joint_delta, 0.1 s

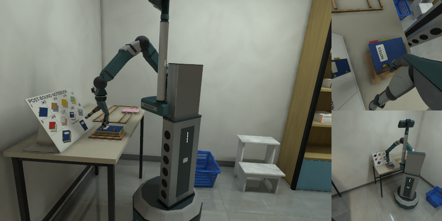R joints -87 37 100 43 -170, 111 532 99, 14 59 -80, -19 -78 -60, 94, tips 16 -8 124, 21 101 125, 4 101 125. Torso joints 637. Base. Camera -1004 956 477, 73 -64 -25, -65 -76 6

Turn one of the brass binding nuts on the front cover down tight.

R517505499496503501t500500500m500500500 B500500500
